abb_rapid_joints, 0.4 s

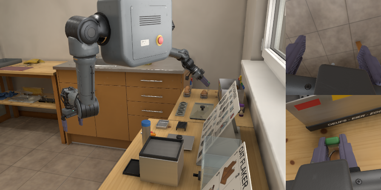R joints 61 28 115 74 45 15 -37, 51 -781 109, -64 -29 -71, -41 91 0, 22. L joints 6 -2 -19 83 3 -90 16, 450 111 -13, 0 0 -100, 0 -100 0, 94. Torso joints 479. Base. Camera -783 802 613, 65 -69 -31, -74 -68 -4
T_ROB_R: MoveAbsJ [61.3,28.1,115.2,73.6,45.4,14.9,-36.9], vmax, fine, tool0;
T_ROB_R: g_MoveTo 22.1;
T_ROB_L: MoveAbsJ [6.3,-2.2,-18.7,83.0,3.0,-89.7,15.8], vmax, fine, tool0;
T_ROB_L: g_MoveTo 94.0;
Set_torso [479.3];
Set_base [0.0,0.0,0.0];

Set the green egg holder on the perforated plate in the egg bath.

T_ROB_R: MoveAbsJ [62.6,27.8,113.5,75.6,46.4,14.5,-38.2], vmax, fine, tool0;
T_ROB_R: g_MoveTo 12.9;
T_ROB_L: MoveAbsJ [6.4,-2.2,-18.7,82.9,3.0,-89.7,15.8], vmax, fine, tool0;
